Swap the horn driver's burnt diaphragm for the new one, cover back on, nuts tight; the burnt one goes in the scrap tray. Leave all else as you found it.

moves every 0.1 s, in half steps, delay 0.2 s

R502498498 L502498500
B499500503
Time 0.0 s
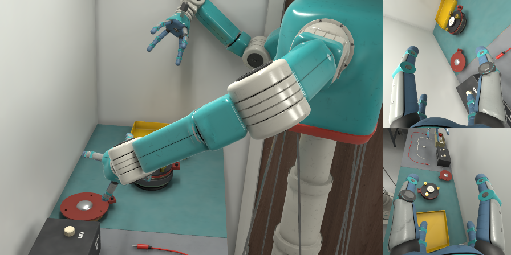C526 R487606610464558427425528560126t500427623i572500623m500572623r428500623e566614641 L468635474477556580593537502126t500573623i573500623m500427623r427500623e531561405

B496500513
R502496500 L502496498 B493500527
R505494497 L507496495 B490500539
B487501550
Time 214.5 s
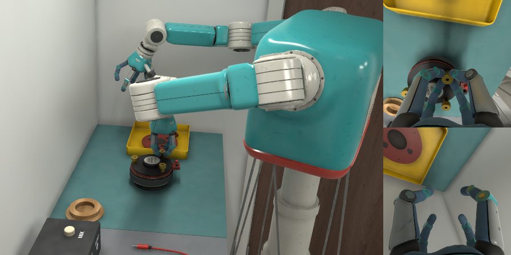C526 R456648631459591508412458523070t500459623i542500623m500542623r459500623e550599635 L488678572500600500563500577015t500515623i514500622m500486623r485500622e484604503

L505498497500614500500
L505498497500612500500
L505498497500610500500e500498500
L505498497500612500500
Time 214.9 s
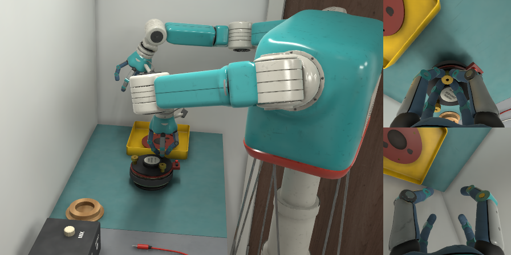C526 R456648630459591508412458523070t500459623i542500623m500542623r459500623e550599635 L488678572500600500600500492015t500515623i514500622m500486623r485500622e484601504

L505498497500612500500
L505498497500612500500
L505498497500606500500t500488493i483500490m500519489r517500490
L505498497500564500500t500496498i494500497m500507497r506500497
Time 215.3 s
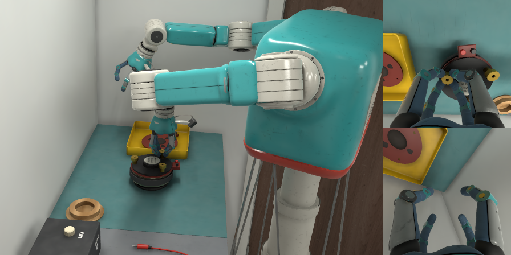C526 R456648630459591508412458523070t500459623i542500623m500542623r459500623e550599635 L488678572500600500560500420015t500515623i514500622m500486623r485500623e483599504

L505498497500512500500t500501500i501500500m500499500r499500500
L503496497500456500500t500502500i502500500m500498500r498500500
L502494498498410500500t500503500i503500500m500497500r498500500
L502494498498390500500t500504500i504500500m500497500r497500500
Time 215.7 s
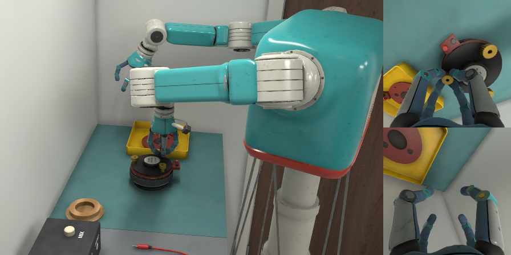C526 R456648630459591508412458523070t500459623i542500623m500542623r459500623e550599635 L488678572500600500517500401018t500516623i515500623m500485624r483500623e483598505

L502494498500388500500t500504500i505500500m500495499r496500499
L500496498500388500500r497500500
L500498498500388500500m500497499e503518495
L502498500500388500500t500501500m500499500
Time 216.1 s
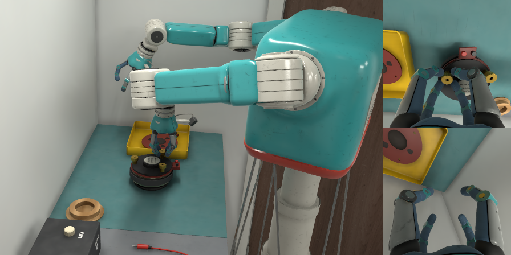C526 R456648630459591508412458523070t500459623i542500623m500542623r459500623e550599635 L489677572500600500580500439026t500520623i518500623m500481624r480500623e483599504

L502496498500388500500
L500496498500390498500i501500500
L500496500500388500500
L500498500500388500500
